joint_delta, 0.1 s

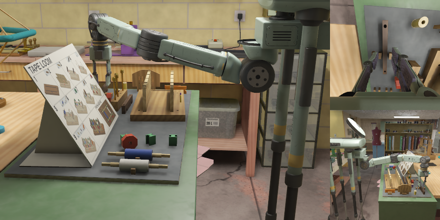R joints 0 104 92 51 78 98 36, 825 -290 933, 0 0 -100, -100 -5 0, 35. Torso joints 618. Base. Camera 400 1306 1306, 9 -95 -29, -100 -10 0

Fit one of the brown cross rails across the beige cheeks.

R499499500502500498499500 B500500500
